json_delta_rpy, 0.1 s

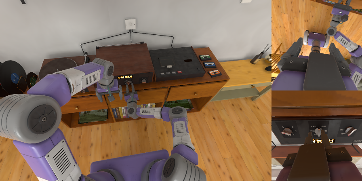R 646 -63 820, 100 -3 0, 3 99 -17, 30. L 425 59 1043, 0 0 -100, 0 -100 0, 94. Camera 40 -11 1656, 55 -9 -83, -16 -99 0

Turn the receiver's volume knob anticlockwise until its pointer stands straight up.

{"right": {"position": {"x": -4.3, "y": -8.0, "z": 0.1}, "rotation": {"roll": -4.2, "pitch": 0.3, "yaw": 0.0}}}
